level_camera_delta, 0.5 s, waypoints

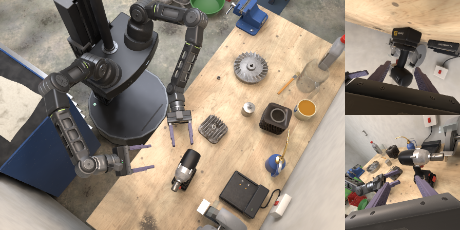R -82 1290 337, 83 48 27, 16 26 -95, 72. L 60 1402 430, 13 2 -99, 99 -1 13, 70. Camera 1525, 1 93 37, 100 -1 0

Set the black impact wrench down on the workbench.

done
